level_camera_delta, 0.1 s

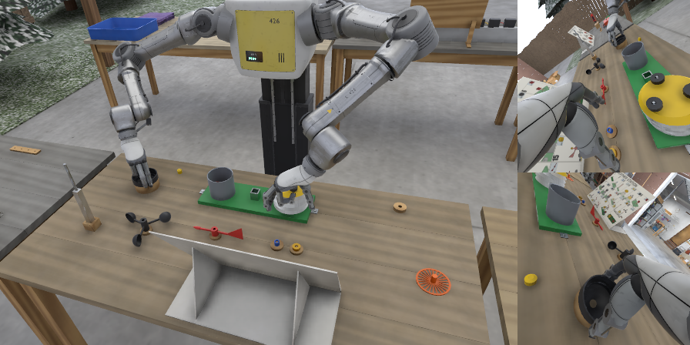R -479 798 1107, 0 100 0, 39 0 -92, 91, tips 10 -2 134, 25 107 137, 7 103 135, -11 44 65. L 41 714 809, 0 100 0, 100 0 -5, 104, tips 9 10 133, 26 -112 135, 7 -112 135, -11 -43 71. Base. Camera 847, -4 59 81, 100 7 0

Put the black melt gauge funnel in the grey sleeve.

R500493500500500500485t500508501i500500500m500492500r500501497 L500500500t500500500i500501500m500500500r500500500 B500500500
